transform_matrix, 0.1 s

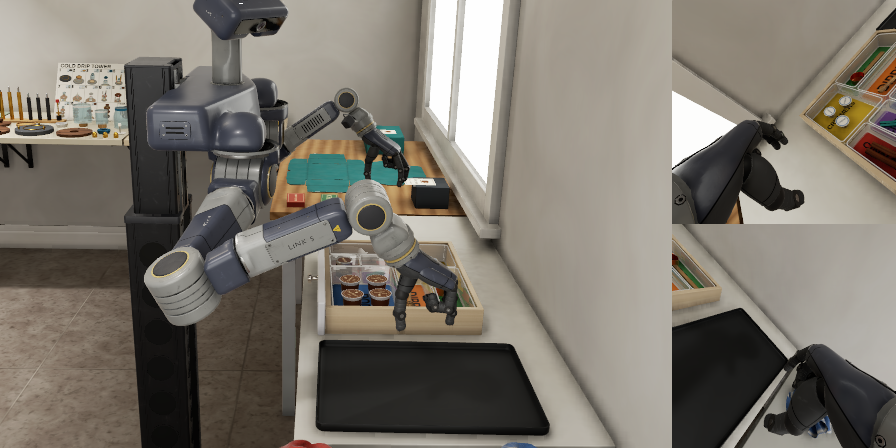R 395 -421 983, 0 0 -100, 97 25 0, 47, tips 15 4 124, 15 89 125, 6 43 74, -10 41 66, -21 39 59. L 397 420 983, 0 0 -100, -97 26 0, 70, tips 15 -4 124, 24 -89 126, 6 -89 125, -10 -40 66, -21 -39 60. Base. Camera 211 -1525 1531, 3 94 -33, 100 -2 2
right matrix: -0.253 0.967 -0.005 0.395 0.967 0.253 0.004 -0.421 0.006 -0.004 -1.000 0.983; gripper: 0.047; thumb: 0.015 0.004 0.124; index: 0.015 0.089 0.125; middle: 0.006 0.043 0.074; ring: -0.010 0.041 0.066; little: -0.021 0.039 0.059
left matrix: -0.258 -0.966 0.001 0.397 -0.966 0.258 0.000 0.420 0.000 -0.001 -1.000 0.983; gripper: 0.070; thumb: 0.015 -0.004 0.124; index: 0.024 -0.089 0.126; middle: 0.006 -0.089 0.125; ring: -0.010 -0.040 0.066; little: -0.021 -0.039 0.060
base: 0.000 0.000 0.000

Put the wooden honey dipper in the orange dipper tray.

right matrix: -0.253 0.967 -0.005 0.396 0.967 0.253 0.004 -0.419 0.005 -0.004 -1.000 0.982; index: 0.014 0.089 0.125; middle: 0.006 0.044 0.074; ring: -0.010 0.041 0.065; little: -0.022 0.039 0.058
left matrix: -0.258 -0.966 0.001 0.397 -0.966 0.258 -0.001 0.420 0.001 -0.001 -1.000 0.983; gripper: 0.071; middle: 0.006 -0.090 0.125
